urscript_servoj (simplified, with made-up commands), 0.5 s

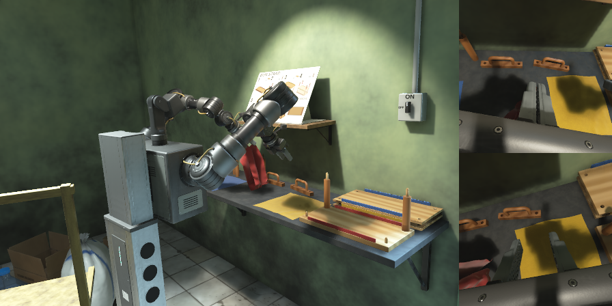R joints 137 27 -121 119 -69 -9 7, 586 -237 1029, 66 -12 -74, -17 -98 0, 41. L joints 132 8 -105 102 -59 -8 -14, 594 -28 1084, 69 -29 -67, -39 -92 0, 2. Torso joints 589. Base. Camera -683 -1139 1368, 69 70 -19, 70 -71 -6
right: servoj([2.3933, 0.4731, -2.1138, 2.0799, -1.2071, -0.1625, 0.1224])
right: rq_move(160)
left: servoj([2.2985, 0.1312, -1.8324, 1.7871, -1.0253, -0.1437, -0.2376])
left: rq_move(251)
set_torso([0.589])
set_base([0.000, 0.000, 0.0000])

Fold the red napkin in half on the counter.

right: servoj([2.3170, 0.5695, -2.1679, 2.0901, -1.1615, -0.2144, 0.0362])
right: rq_move(153)
left: servoj([2.2772, 0.0404, -1.7865, 1.7781, -0.9981, -0.1593, -0.2466])
left: rq_move(255)
